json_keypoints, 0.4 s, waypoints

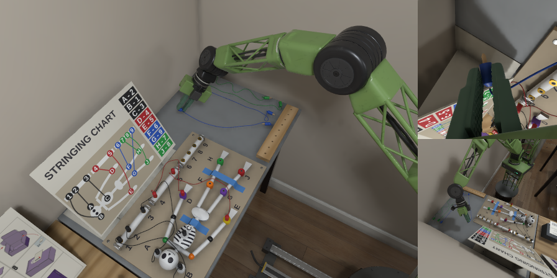R 1086 295 131, 20 57 -80, -52 -63 -58, 12. Base. Camera 400 695 979, 47 -38 -80, -62 -78 0
{"arm": {"points": [1062.3, 226.7, 226.5, 1094.3, 305.1, 140.0, 1077.7, 284.7, 121.4]}, "base": [0.0, 0.0, 0.000]}

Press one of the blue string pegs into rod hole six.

{"arm": {"points": [1010.6, 283.0, 226.7, 1021.8, 371.2, 145.5, 1005.4, 363.3, 137.1]}, "base": [0.0, 0.1, 0.000]}
